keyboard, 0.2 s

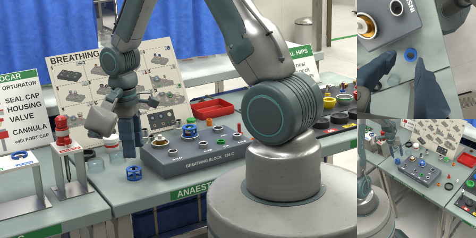R -162 590 1411, 1 100 0, -23 0 -97, 47. Base. Camera 673, -2 34 94, 100 6 0

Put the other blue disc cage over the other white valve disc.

> a2 f21 s3
